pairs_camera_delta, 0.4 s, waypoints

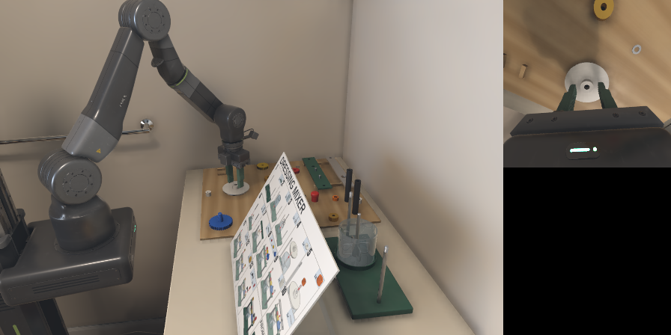R -54 47 1240, 4 90 44, 68 30 -67, 41. Base. Camera 632, -5 -89 -44

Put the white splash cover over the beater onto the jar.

position x=+0 y=+10 z=+5 rotation rx=+0.0 ry=+0.0 rz=-0.1 | base forward=+0 left=+0 turn_left=+0.0
